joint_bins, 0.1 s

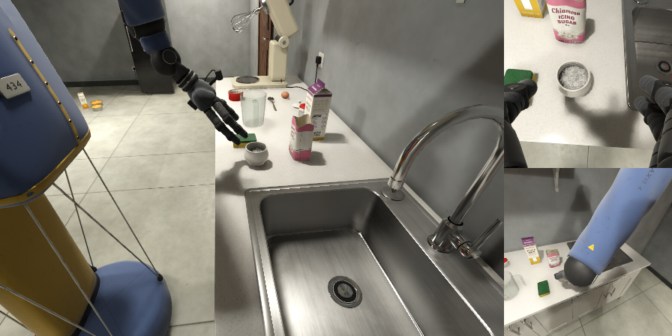R joints 136 -4 -130 133 -56 -23 -53, 659 49 1078, 68 -1 -74, 2 -100 3, 132, tips 0 -78 176, 15 76 178, -15 76 178. Torso joints 721. Camera 625 -671 1413, 10 81 -57, 99 -12 0

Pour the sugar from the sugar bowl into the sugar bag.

118 137 130 126 132 121 107 222 128 128 128 128 128 128 128 128 128 128
